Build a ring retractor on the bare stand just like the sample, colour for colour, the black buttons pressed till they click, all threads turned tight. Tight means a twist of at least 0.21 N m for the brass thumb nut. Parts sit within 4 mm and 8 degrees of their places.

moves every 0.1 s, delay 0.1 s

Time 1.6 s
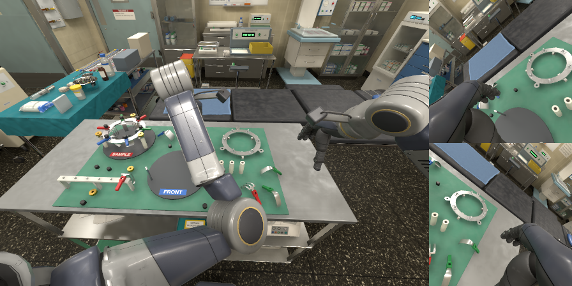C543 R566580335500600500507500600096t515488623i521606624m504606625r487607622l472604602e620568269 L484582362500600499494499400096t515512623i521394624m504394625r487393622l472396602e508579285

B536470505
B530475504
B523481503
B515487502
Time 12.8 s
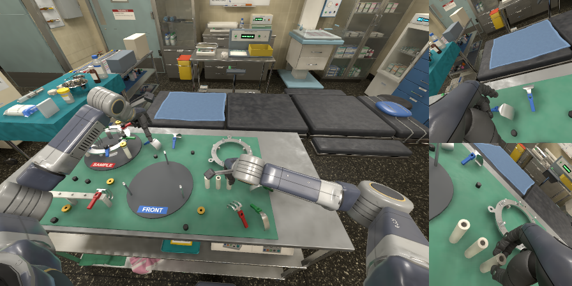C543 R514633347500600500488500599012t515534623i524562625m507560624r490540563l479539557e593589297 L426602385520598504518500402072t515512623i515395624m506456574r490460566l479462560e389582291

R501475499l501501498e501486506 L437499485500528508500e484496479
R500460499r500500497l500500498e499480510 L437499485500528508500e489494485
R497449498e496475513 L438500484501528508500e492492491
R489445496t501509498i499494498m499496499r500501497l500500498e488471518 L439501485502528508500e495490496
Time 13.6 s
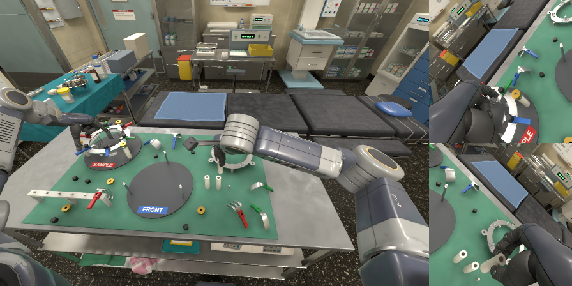C543 R498599343500600500488500599012t515534624i524561626m506560625r490541557l478541552e578569312 L378604374501600500448501414072t515512623i515395624m506456574r490460566l479462560e383576283

R444503483i499492497r500501499l500501499e446493515 L497501498
R446510483r499502499
R450511485
R463512489
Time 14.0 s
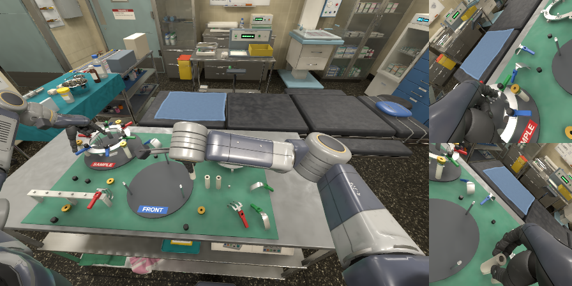C543 R474602336501600500488500599011t515534624i524561625m506560624r490543556l478542551e554568317 L377605374501600500447501415072t515512623i515395624m506456574r490460566l479462560e383575284

R477512492
R490507496
hold
hold
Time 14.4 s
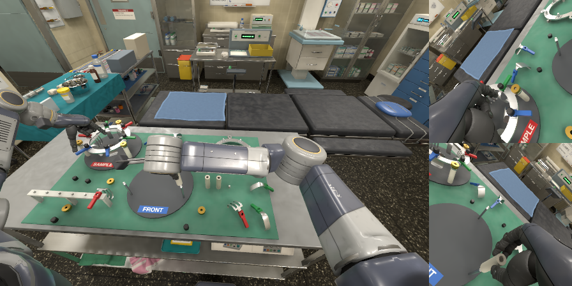C543 R468606335501600500488500599011t515534624i524561625m506560624r490543556l478542551e548569316 L377605374500600500447500415072t515512623i515395624m506456574r490460566l479462560e383575284

hold
hold
hold
R502499498
L502498499
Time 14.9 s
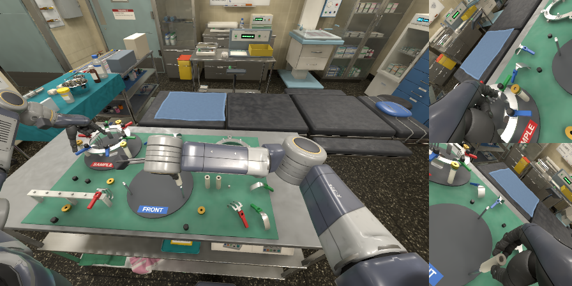C543 R468606335500600500488500599011t515534624i524561625m506560624r490543556l478542551e549569316 L377605374501600500447500415072t515512623i515395624m506456574r490460566l479462560e383575284

R502499499
hold
L502499498
hold
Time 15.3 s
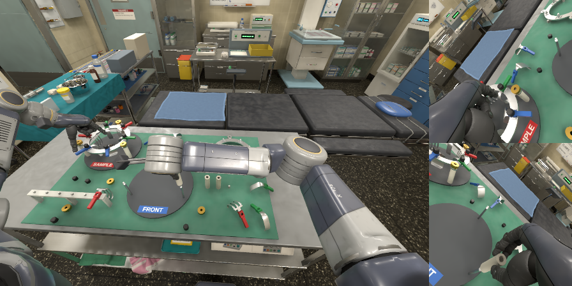C543 R468606335500600500488500599011t515534624i524561625m506560624r490543556l478542551e549569316 L377605374500600500447500415072t515512623i515395624m506456574r490460566l479462560e383575284

R502502499501500501500
R504508498502500503500e509503500
R505512498502500503500e509507499 L501499499
R504512498501500502500e507507499
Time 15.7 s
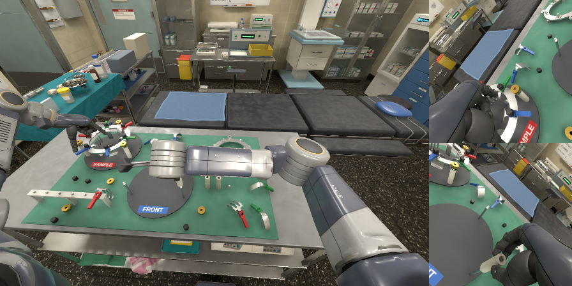C543 R469609335497600502488498599011t515534624i524561625m506560624r490543556l478542551e551571316 L377605374500600500447500415072t515512623i515395624m506456574r490460566l479462560e383576284

R502516498e503510498
R501524499e501513497
R500530499e502514497
R501532499
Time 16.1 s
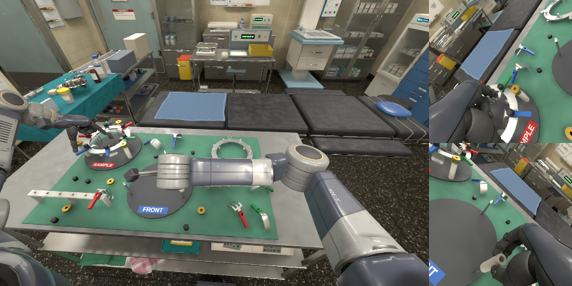C543 R469621334497600502488498599011t515534624i524561625m506560624r490543556l478542551e553576315 L377605374501600500447500415072t515512623i515395624m506456574r490460566l479462560e383576284

R501530499t501506498i499496499m500498499
R501525499t501500500i500499500m500499500
R501517499t500499500i500502500m500502500
R501507499t500498500i500503500m500503500
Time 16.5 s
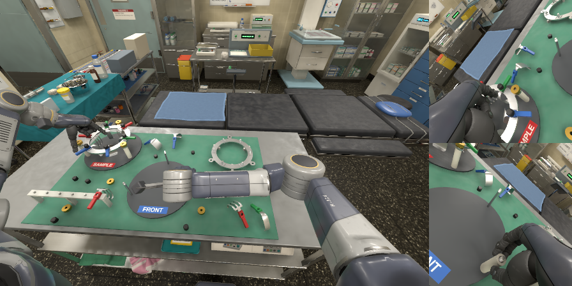C543 R469631335497600502488498599015t515532624i524563625m506561625r490543556l478542551e553582313 L377605374500600500447500415072t515512623i515395624m506456574r490460566l479462560e383576284

Rt500497500i500504500m500504500
Rt500492500i500507500m500508500r500499502l500499501
Rr501496504l500500503
Rt500495500r500499505l500499503
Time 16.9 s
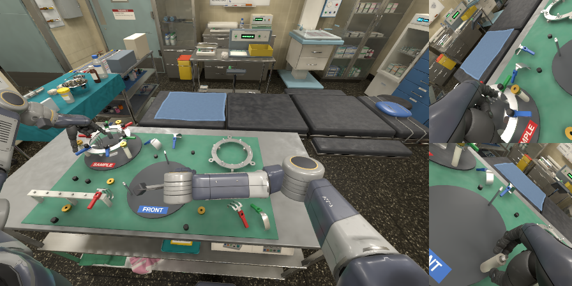C543 R469631335497600502488498599028t515526624i524569625m506568625r490541558l478541552e553582313 L377605374500600500447500415072t515512623i515395624m506456574r490460566l479462560e383576284

R503495500500499500500m500502501r500499503l501498506
R506488502500497500500t500499500r500501504
R516484508500490499500l500500503e524489502
R530485516500481499500r500501503l501500502e546486499
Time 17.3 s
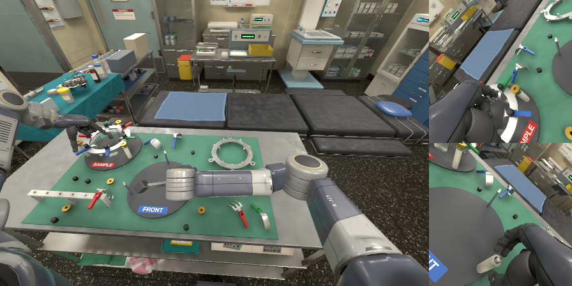C543 R472627336497600502480498598031t515524624i524570625m506570626r490541563l478539558e558580314 L377605374501600500447500415072t515512623i515395624m506456574r490460566l479462560e383576284

R539488522499475499500r500500502
R541491523499474498500
R535494519500477498500r500499501
R525500513500483499500r500499501
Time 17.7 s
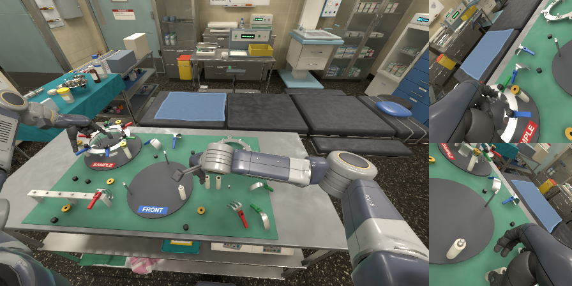C543 R488623346500600500447500585032t515524624i524570625m506570626r490541565l479539559e580576309 L377605374500600500447500415072t515512623i515395624m506456574r490460566l479462560e382576284

R514503507500490500500
R506503502
R502501500
hold
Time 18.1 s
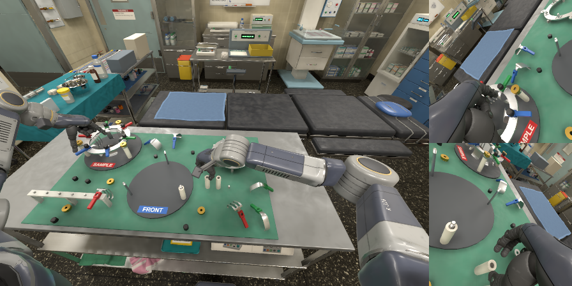C543 R492624348500600500440500580032t515524624i524570625m506570626r490540566l479539559e585577307 L377605374501600500447500415072t515512623i515395624m506456574r490460566l479462560e383576284

hold
R502508499500500499500e498499501
R502517500t500503500i499495500m500495500
R501520500t500511500i499488500m500488500
R501519500t500504499i499498499m500498499
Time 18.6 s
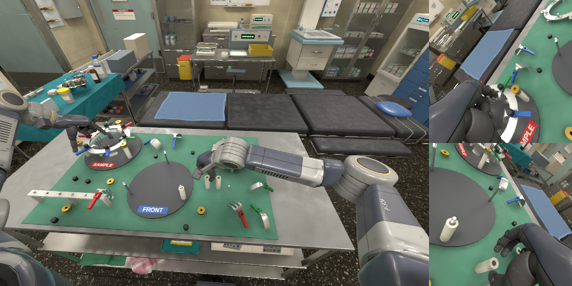C543 R492630348501600500439501580022t515528624i524565626m506565626r490540566l479539559e585579307 L377605374500600500447500415072t515512623i515395624m506456574r490460566l479462560e383576284

R502511500t500501500i500497499m500497499
Rt500502500i500496500m500496500
R501499498t500502501i500497501m500496501
Rt500504500i500496500m500496500
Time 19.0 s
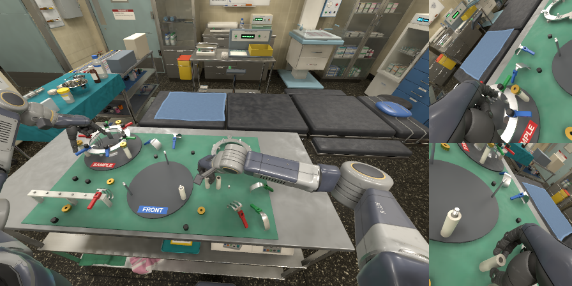C543 R492633348501600500440500580016t515530624i524561625m506561625r490540566l479539559e585581306 L377605374500600500447500415072t515512623i515395624m506456574r490460566l479462560e383576284

Ri500498499m500499499
Rt501508497i499496498m500497498r500500498l500500498
Rt502513495i499494497m500495497r500500497
R501497499t502513496i499493498r500500497l501500497
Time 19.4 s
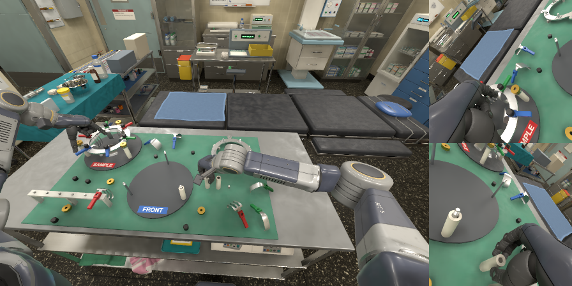C543 R492633348501600500440501580013t515532624i524561625m506559625r490540564l479539558e585581306 L377605374501600500447500415072t515512623i515395624m506456574r490460566l479462560e383576284

R500486499i499492498m500495498r500500497
R495475498t501511497r500500497l501500497
R474473495t501506498i499493498m500498499r500500497e476484515
R451476492t501507498m500498500r500500497l500500498e454482522
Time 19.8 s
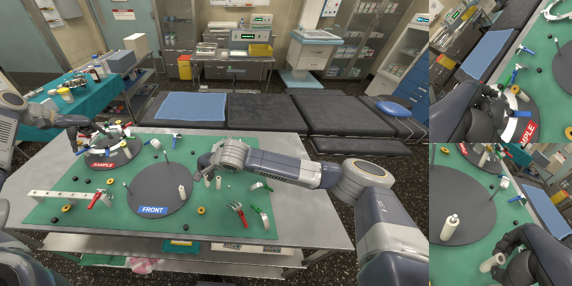C543 R490626348501600500440500580011t515533624i524561625m506558624r490540561l480539555e580576309 L377605374500600500447500415072t515512623i515395624m506456574r490460566l479462560e383576284

R438478491r500501497l500500498e441484521
R435479490i498494498l500501498e438487515
R436480489e436486509
R437480489r499501499l500501499e436485503
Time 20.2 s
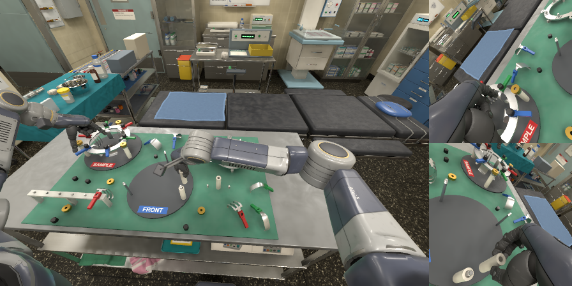C543 R463617345501600499440501580012t515533624i524561625m506558625r491541558l479540552e555570316 L377605374501600500447500415072t515512623i515395624m506456574r490460566l479462560e383576283

R437479490e436486496
R436479490t502510498i499493498m500497499r500501499l500501499e435487489
R437482489t502512497i499492498r500501499e436488482
R441485490501500501500i499492497m500497498l500501499e439488477
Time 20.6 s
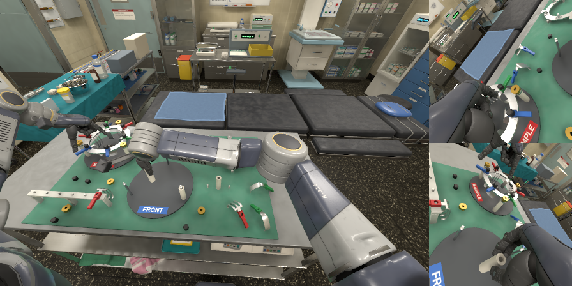C543 R435608341501600499440501580012t515533624i524561625m506558625r490542557l479541551e526563312 L377605374500600500447500415072t515512623i515395624m506456574r490460566l479462560e383576284

R455492492t501513496i498490497m499495498r500501499
R470498495
R486500498i498490497
Rt502509498i499492498m500498500
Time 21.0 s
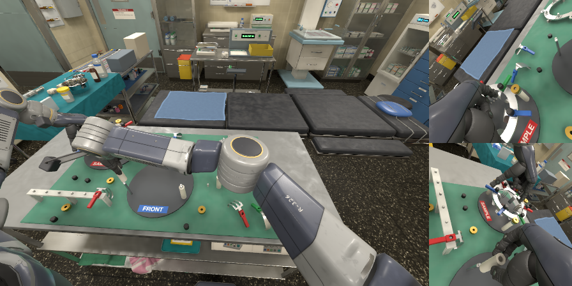C543 R417605338501600499440501580011t515533624i524561626m506557625r490543556l478542551e511560305 L377604374501600500447500415072t515512623i515395624m506456574r490460566l479462560e383575284

hold
Ri498492497
hold
R503504499501500503500
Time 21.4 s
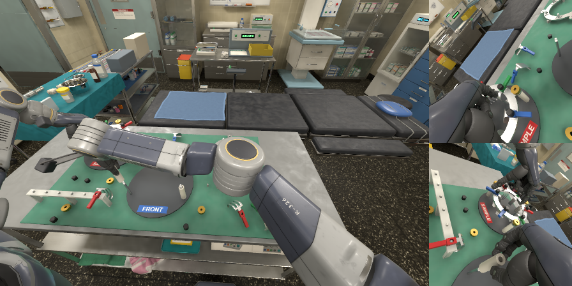C543 R416605338500600500440500580011t515533624i524560626m506557625r490543556l478542551e511560305 L377604374500600500447500415072t515512623i515395624m506456574r490460566l479462560e383575284

R505509499502500505500
R505512500t502511497
R503513499
R501520498
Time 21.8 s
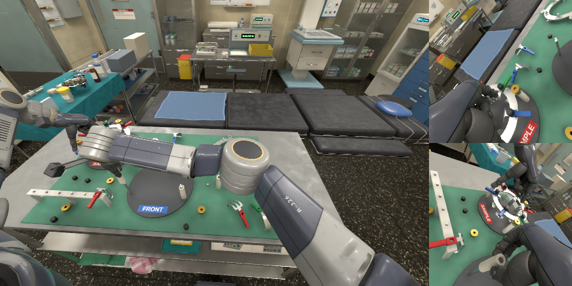C543 R417609339496600502440496580011t515533624i524560625m506557625r490543556l478542551e514564307 L377604374500600500447500415072t515512623i515395624m506456574r490460566l479462560e383575284

R500527498i499491498
R500531499i499491497
R502532499t501508498i499493498e499514497
R502529499t500503499i499498499m500499500e499511497
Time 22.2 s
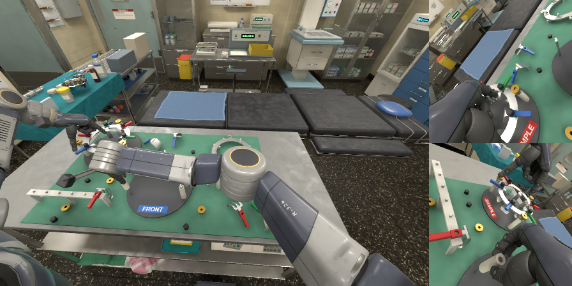C543 R417622339496600502440497580011t515533624i524560626m506557625r490543556l478542551e515570306 L377604374501600500447500415072t515512623i515395624m506456574r490460566l479462560e383575284

R502522499t500499500i499501500m500501500
R501512499t500498500i499502500m500502500
R501503499t500497500i500503500m500504500
Rt500496500i500504500m500505500
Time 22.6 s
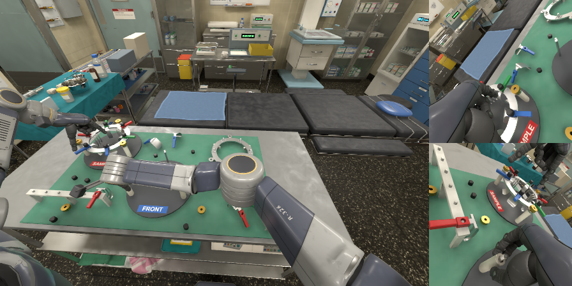C543 R417629339496600502440496580015t514530624i524562626m506559625r490543556l478542551e514573305 L377604374501600500447500415072t515512623i515395624m506456574r490460566l479462560e383575284

Rt501492500i500508500m500511500r500499504l500498504
Rt501494500r500499503l500499503
R501497499r500498506l501498506
R501485499m501502500r500499504
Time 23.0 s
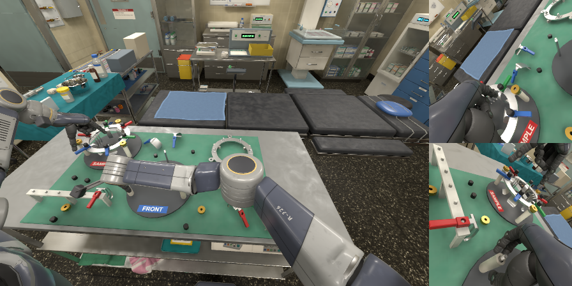C543 R417629339496600502440496580031t515523624i524570626m506569625r490542559l478540554e514573305 L377604374500600500447500415072t515512623i515395624m506456574r490460566l479462560e383575284

R501471499l500500503
R503453499r500500502l500500502
R508442499r500500502l500500502e506473506
R523442501r500500502e520471513
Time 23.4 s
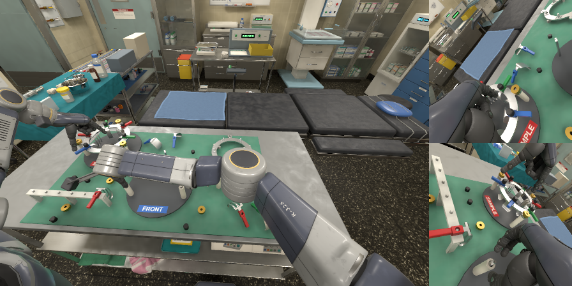C543 R418614339496600502440496580033t515523624i524571626m507570626r490541563l478539558e516565308 L377604374501600500447500415072t515512623i515395624m506456574r490460566l479462560e383575284

R539453503r500500502
R555478505499500499500
R564498506e559503518
R568514506499500499500
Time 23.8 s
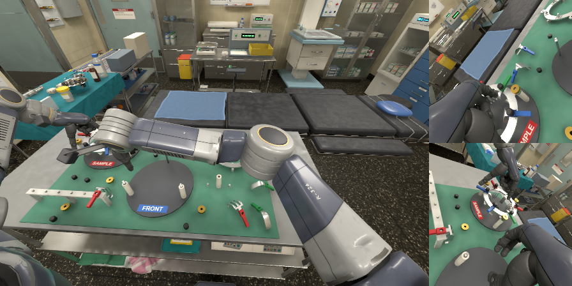C543 R436598341496600502440496580033t515523624i524571626m507570626r490541565l478539559e537559316 L377603374501600500447500415072t515512623i515395624m506456574r490460566l479462560e383575284

R567520505499500498500
R566522505e560515500
R566522505e561514494
R566522506499500499500e559516488
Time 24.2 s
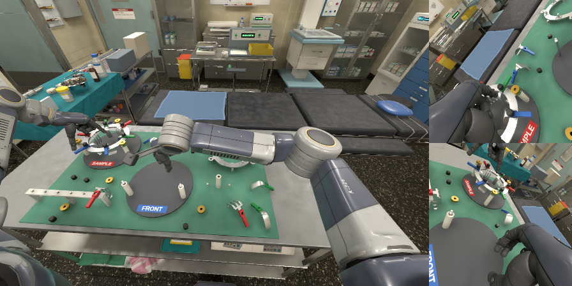C543 R465607343498600501440497580033t515523624i524571626m507570626r490541566l478539559e564567316 L377604374501600500447500415072t515512623i515395624m506456574r490460566l479462560e383575284

R566522506499500498500e559517482
R563521506e553515478
R558522505499500499500e548514475
R544520503e535512478
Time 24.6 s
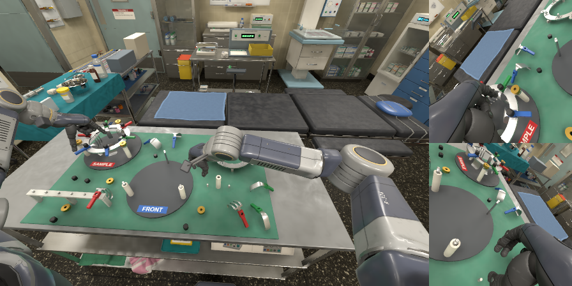C543 R495618347499600500440499580033t515523624i524571626m507570626r490541566l478539559e588574306 L377604374501600500447500415072t515512623i515395624m506456574r490460566l479462560e383575284

R529516501500500499500e520509485
R514509501
R505503500
R501500499
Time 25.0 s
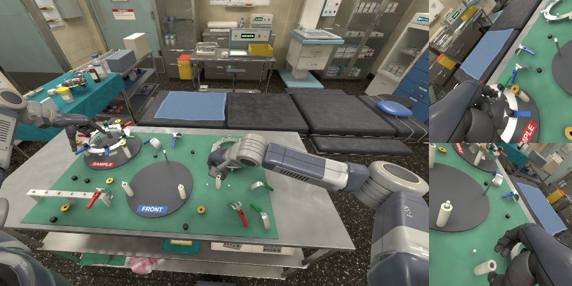C543 R503623347500600500440500580033t515523624i524571626m507570626r490541566l478539559e594576302 L377604374501600500447500415072t515512623i515395624m506456574r490460566l479462560e383575284

hold
R501501499
R501508500
R502516500t500504500i500494500m500495500
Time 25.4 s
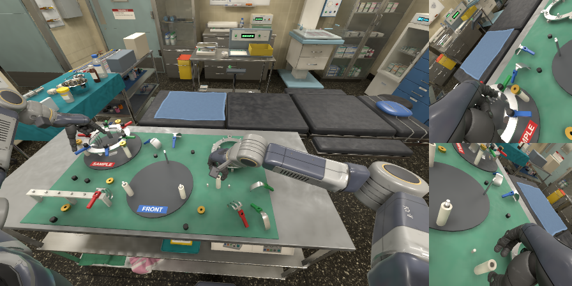C543 R503624347500600500440500580033t515523624i524571626m507570626r490541566l478539559e594577301 L377604374500600500447500415072t515512623i515395624m506456574r490460566l479462560e383575284

R502520500499500500500t500512500i500487500m500488500
R502518500t500503499i500498499m500499499
R501510499t500507498i499496498m499497498r500500499l500500499
R501503499t500503500i500496500m500496500r500500501l501500500
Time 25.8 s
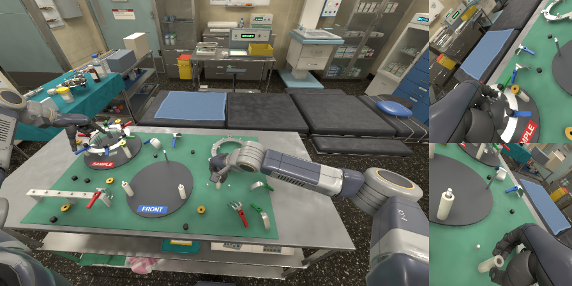C543 R503632348500600499440501580019t515530624i523564625m506565625r490541565l478539559e594581300 L377604374500600500447500415072t515512623i515395624m506456574r490460566l479462560e383575284

Rt500501501i500497501m500497501
Rt500496501i500502500m500496501l500500501
Rt500503499i500498499m500500499
Rt501509497i499495498m500497498r500500497l500500498
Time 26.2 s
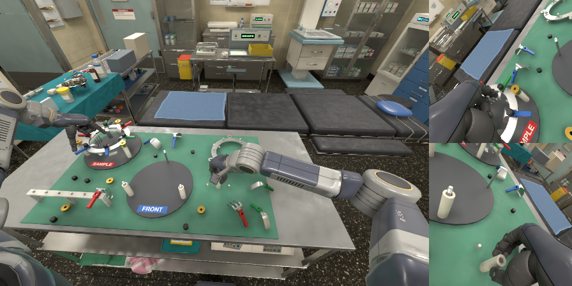C543 R503632348500600499440501580017t515529625i523562625m506560626r490541566l479539560e594581300 L377604374500600500447500415072t515512623i515395624m506456574r490460566l479462560e383575284

Rt501510497
R501498498t500506499r500500497l501500497
R501488498t500507499i500495499m500496499r500500497l501501497e500491503
R498477501t501507498e497485507
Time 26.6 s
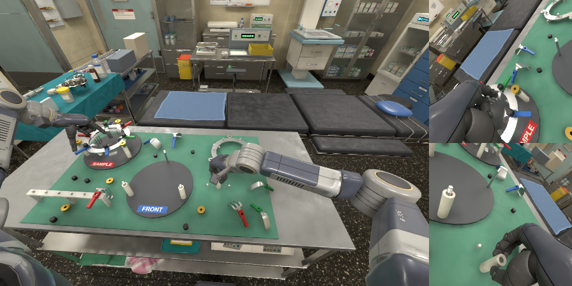C543 R503631347500600499440501580014t515532624i523560625m506560625r491540563l479539557e594580300 L377604374501600500447500415072t515512623i515395624m506456574r490460566l479462560e383575284

R482473509t501509497i499494498m499495498r499500497l500500498e482483517
R464475518t501510497r499500497l500500498e465485525
R453477523l500500498e454485527
R449478524t501511497r500501497l500501498e449485524
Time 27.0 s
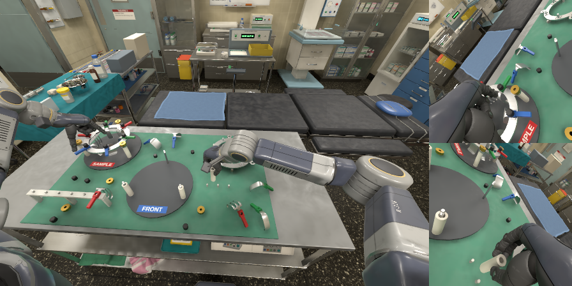C543 R493621353500600499440501580012t515532624i523559625m506559625r490540559l479540554e581573310 L377604374500600500447500415072t515512623i515395624m506456574r490460566l479462560e382575284

R449479525501500500500t502512497i499494498m500495498l500501498e445484520
R449479525t502513496i499493498m500494498e445485514
R449479525r500501499l500501499e441486509
R450480525e440486503
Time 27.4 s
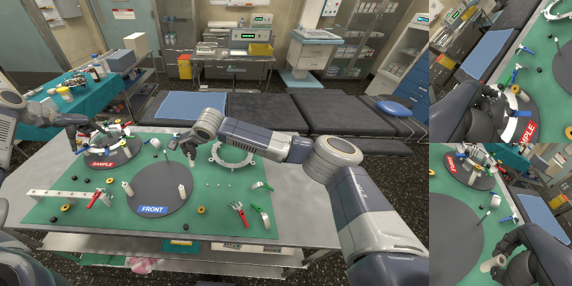C543 R470612365501600499440501580012t515533624i524559625m506559625r490541557l478541552e556566317 L377604374500600500447500415072t515512623i515395624m506456574r490460566l479462560e383575284

R452482525r500501499
R455484523
R466491517
R477498512
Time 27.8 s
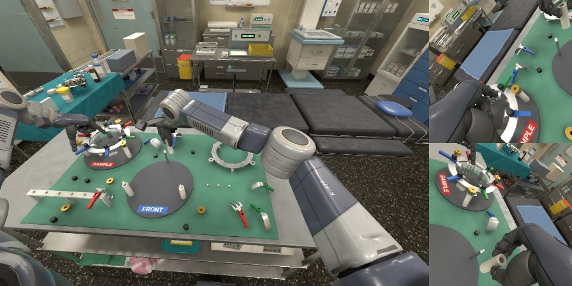C543 R449605375501600499439501580011t515533624i524559625m506559625r490542556l478542551e531561314 L377604374500600500447500415072t515512623i515395624m506456574r490460566l479462560e383575283

R490500507
hold
hold
hold
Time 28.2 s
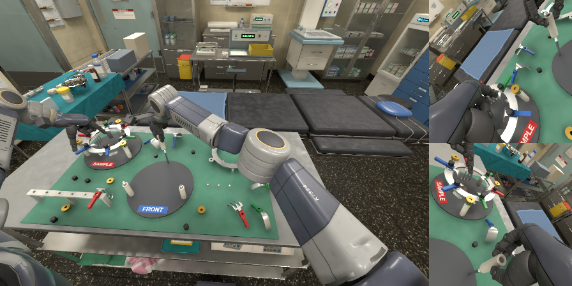C543 R445605378500600499440501580011t515533624i524559625m506559625r490542556l478542551e525561312 L377604374500600500447500415072t515512623i515395624m506456574r490460566l479462560e383575284

R501500498
hold
hold
R501499497i498492498r500501500
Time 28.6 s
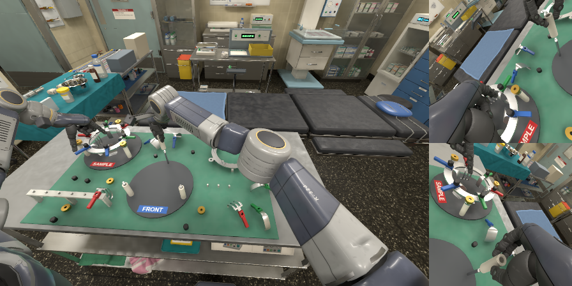C543 R445605378501600500440501580011t515533624i524559625m506559625r490542556l478542551e525561312 L377604374501600500447500415072t515512623i515395624m506456574r490460566l479462560e383575284

hold
hold
hold
R504504498501500504500
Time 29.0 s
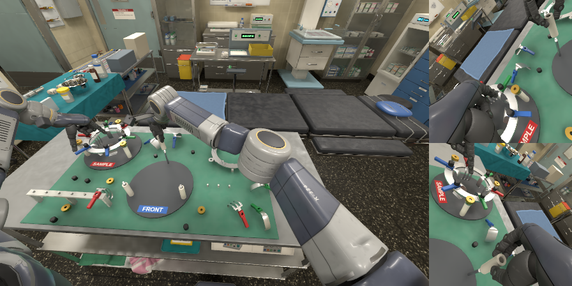C543 R445605378501600500440501580011t515533624i523559626m506559625r490543556l478542551e525561312 L377604374500600500447500415072t515512623i515395624m506456574r490460566l479462560e383575284

R506508498501500508500
R507510499500500506500
R504512499
R501519498
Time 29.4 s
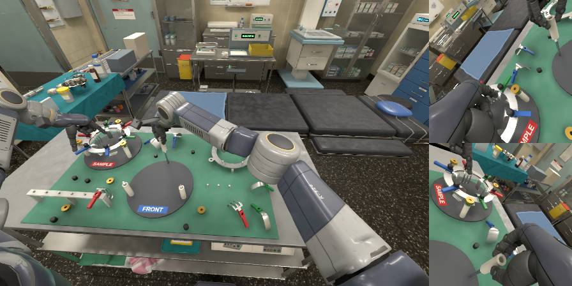C543 R446610378493600500440495580011t515533624i523559626m506559625r490543556l478542551e532566314 L377604374500600500447500415072t515512623i515395624m506456574r490460566l479462560e383575283

R500527498t502512497i499491497e498512497
R501532498e498514497
R502533498t502509498i499493498m500496499e496515497
R502530498t501503499i499498499m500499499e496514496
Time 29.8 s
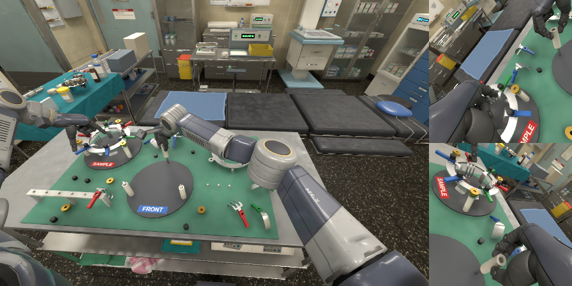C543 R446623378493600500440496580011t515532624i524559626m506559625r490543556l478542551e532571313 L377604374501600500447500415072t515512623i515395624m506456574r490460566l479462560e383575284

R501524499t500499500i499501500m500501500
R502513499t500498500i499503500m500502500
Rt500497500i500503500m500504500
R502499498t500496500i500504500m500505500
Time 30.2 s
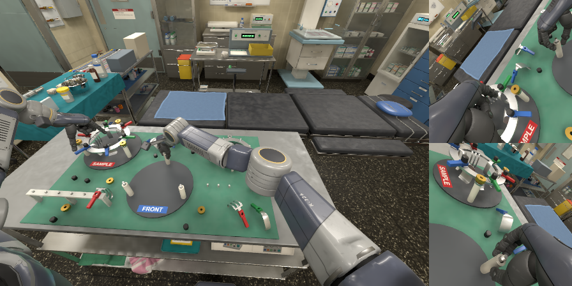C543 R446630378493600500440496580016t515530624i523562626m506561625r490543556l478542551e531574312 L377604374501600500447500415072t515512623i515395624m506456574r490460566l479462560e383575284

Rt500493500i500509500m500509500r500499502l501498502
Rt500495500r500498506l500499503
R501497498r500499505l500498506 L503498499500499500500t500496501i500508501
R501487498r500499502 L511496500500496499500t500488501i500516501
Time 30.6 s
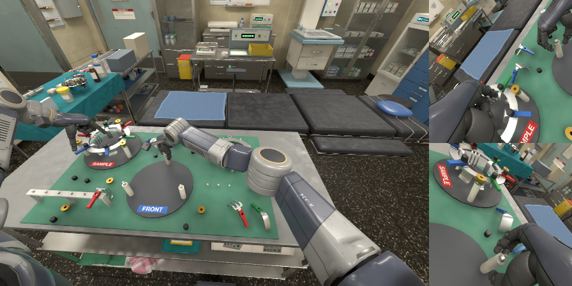C543 R446630378493600500440496580031t515524624i523570626m506570625r490541560l478540554e531574312 L377604374501600500447500415071t515512623i515395624m506456574r490460566l479462560e383575284

R502474499i500500499r500500502l500500503 L522494502499491498500t500488501i500515501
R507460499500499501500m501500500l501500502 L538498506498484497500t500487500i500513500
R515453500500498500500t500497500i500503500m501503500r500500502 L551504509498478495500t500488500i500513500
R535470502500494499500r500500502e532489508 L558508510498475494500t500487500i500512500e505515500
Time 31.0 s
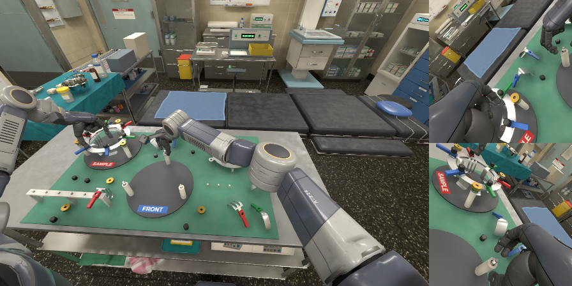C543 R449614378493600500439495579033t515523624i523571625m506571625r490541563l479539559e536568315 L393604377506600498467500405042t515494624i515418625m506456574r490460566l479462560e384580282

R553493504500490499500r500500502l500500501e548502507 L560510510499474493500t500488500i500505500e507512504
R563506505500489499500e553512502 L561512510500474492500t500489500i500505500e509513508
R563510505500489499500r500499501e549515498 L562512510500474492500t500499500i500504500l500499499
R562511504499489499500r500499501e544515494 L560512509500474492500t500501500i500503500l500499500
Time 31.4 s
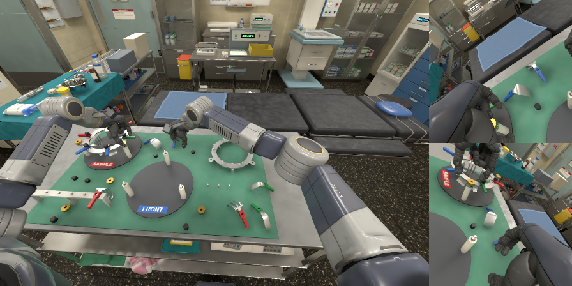C543 R470614380495600500429496570037t514521624i523574625m507573625r490541565l479539559e558572316 L415609381515599500501500400026t515482624i515425625m506456574r490460566l479461560e387586285

R562510504499489499500e539513492 L560511509502473492500t500499500i500502500
R562510504500489498500 L560512509502473493500t500492499i500507499m500500499r500500499l500500499
R562511504500489498500 L560512509503474493500t500499500i500501500m500500501r500499500l501500500
R562511505500489499500 L560512509504474493500t500494499i500505499m500500499r500500499l501500499
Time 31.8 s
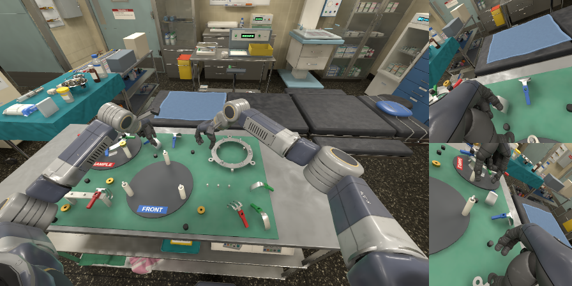C543 R497619382497600499418498557038t514521624i523574625m507573625r490540566l479539559e574578311 L442614386524597510539500408021t515479624i515430625m506456573r490460566l478461559e398590296

R562511505500489499500e522507490 L561512509504473494500t500501500i500497500m500500501r500500501l500500501
R562511505501489498500e519503491 L561512509504473495500
R562511505501489498500e514500494 L561513509505474495500
R558514504501489498500 L561514509506474495500
